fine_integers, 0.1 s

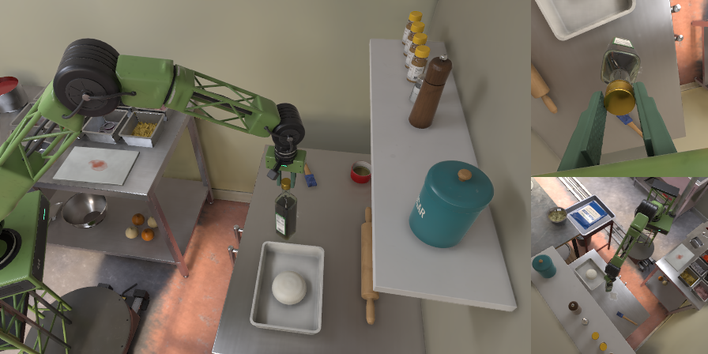R 989 -136 276, 1 0 -100, -85 52 -1, 31. Camera 743 -812 1141, 17 63 -75, 95 -30 -4
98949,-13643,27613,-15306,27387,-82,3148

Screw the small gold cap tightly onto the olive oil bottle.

99058,-13605,26013,-12391,28909,69,0
